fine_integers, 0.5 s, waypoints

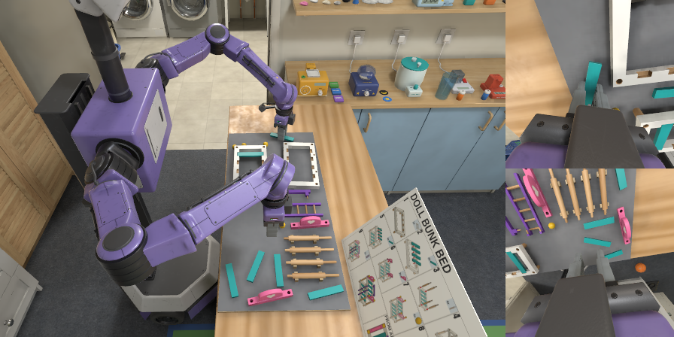R 480 -320 190, 0 0 -100, 0 -100 0, 27. L 558 244 27, 0 -1 -100, -38 -93 0, 19. Base. Camera 434 -802 926, 0 69 -72, 100 -1 -1
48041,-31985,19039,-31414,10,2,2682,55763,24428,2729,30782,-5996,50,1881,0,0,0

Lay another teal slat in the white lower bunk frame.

48013,-31983,19051,-31433,11,-3,2682,47063,13162,9095,29868,-2276,362,0,4,0,-5
